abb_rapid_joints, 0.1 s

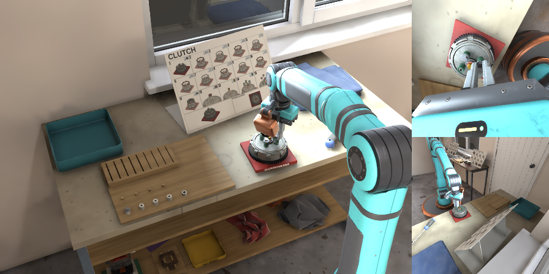R joints 29 0 110 0 70 -131, 564 -283 103, 0 0 -100, -98 -20 0, 12. Camera -161 671 1103, 57 -50 -65, -68 -74 -2
MoveAbsJ [29.4,-0.1,110.1,0.1,69.8,-131.2], vmax, fine, tool0;
g_MoveTo 12.1;

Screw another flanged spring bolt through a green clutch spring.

MoveAbsJ [29.5,-0.1,110.2,0.1,69.8,-119.4], vmax, fine, tool0;
g_MoveTo 0.0;
